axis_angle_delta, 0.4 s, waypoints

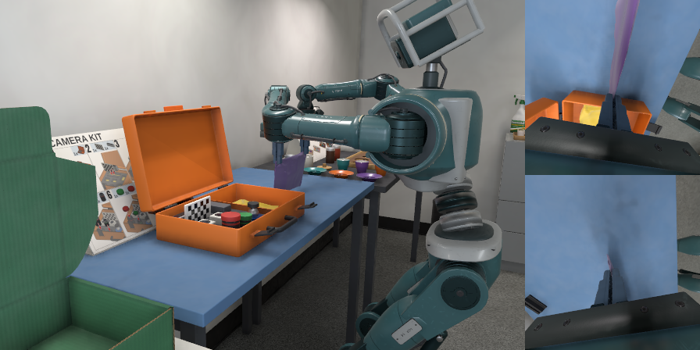R 484 -283 148, -1 0 -100, -100 6 1, 2. L 488 -60 148, 0 1 -100, -100 6 0, 3. Base. Camera -136 1273 417, 44 -87 -21, -89 -46 1

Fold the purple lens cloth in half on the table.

right position: 0.0 0.0 0.2; rotation: -0.31 -0.83 -0.46 0.1; gripper: 0.4
left position: 0.0 0.0 0.2; rotation: -0.25 -0.88 0.42 0.1; gripper: 0.4
base: 0.0 0.0 0.0
